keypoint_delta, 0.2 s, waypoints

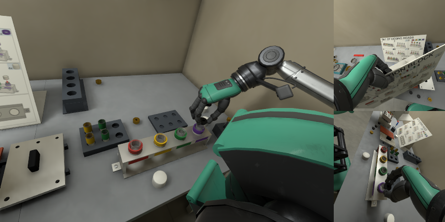R 167 278 320, 0 100 0, -100 0 -7, 19, tips 15 29 124, 24 63 125, 7 63 125, -10 42 56, -22 42 51. L -415 -55 15, 29 94 19, 82 -14 -56, 0, tips 15 -37 124, 21 -48 125, 5 -49 123, -13 -47 121, -28 -49 109. Base. Head -52 32. Camera 393, 12 63 77, 98 -18 0

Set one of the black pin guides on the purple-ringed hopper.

R500500500486500498515500500t502512497i499493498m500494498r500501500l500500500 L500499500t506462479i497531480m499504498r503507496l500500500 B500500500
